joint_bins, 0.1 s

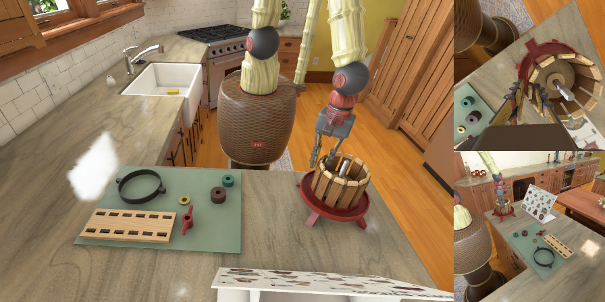R joints -24 3 41 106 -3 29 -122, 458 171 168, 0 -1 -100, 53 85 -1, 24. Torso joints 413. Base. Camera 1028 -127 653, -79 -1 -62, -2 100 1

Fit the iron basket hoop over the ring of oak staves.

128 128 128 128 128 128 128 47 128 128 128 128
